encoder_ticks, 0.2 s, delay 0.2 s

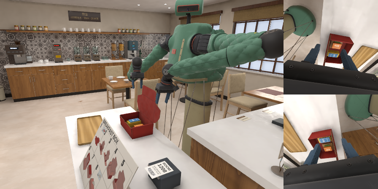R joints 28 41 -45 143 -125 105 165, 465 -110 1122, 9 21 -97, -100 4 -9, 62. L joints 102 74 -126 141 -107 59 155, 480 287 1122, 8 -21 -97, 100 -4 9, 60. Torso joints 922. Base. Camera 1084 1182 1499, -44 -85 -29, -89 46 0
2362,2520,1530,3671,624,3241,3929,62,3210,2891,620,3649,832,2725,3817,60,922,0,0,2048

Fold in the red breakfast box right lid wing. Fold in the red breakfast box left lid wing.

2354,2468,1450,3626,526,3221,3933,52,3057,2824,701,3636,726,2714,3914,50,921,0,0,2048
